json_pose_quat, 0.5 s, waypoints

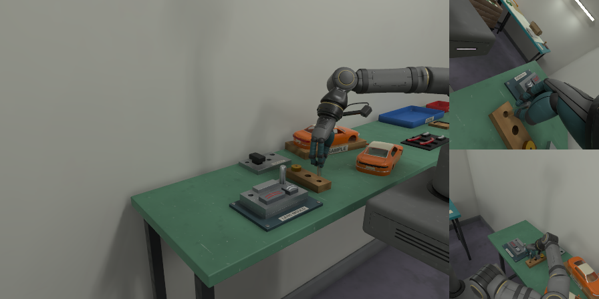R 354 105 75, 0 0 -100, -19 98 0, 4, tips 13 31 104, 20 47 105, 5 48 105. Base. Camera -155 762 413, 77 -54 -35, -58 -81 -2
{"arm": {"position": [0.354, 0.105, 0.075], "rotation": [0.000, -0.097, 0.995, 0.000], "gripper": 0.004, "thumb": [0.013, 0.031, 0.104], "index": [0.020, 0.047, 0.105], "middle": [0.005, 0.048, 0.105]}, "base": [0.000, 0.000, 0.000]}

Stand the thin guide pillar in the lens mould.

{"arm": {"position": [0.356, 0.119, 0.113], "rotation": [-0.002, -0.099, 0.995, 0.005], "gripper": 0.000, "thumb": [0.014, 0.039, 0.101], "index": [0.019, 0.041, 0.103], "middle": [0.005, 0.044, 0.103]}}
